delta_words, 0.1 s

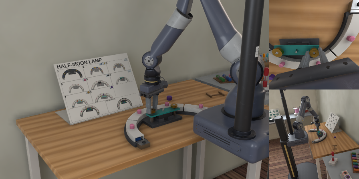R 67 541 1314, 0 100 0, -65 0 -76, 31. Base. Camera 612, 0 32 95, 100 1 0

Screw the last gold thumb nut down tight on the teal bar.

R down 1 cw 12 close 10 B500500500
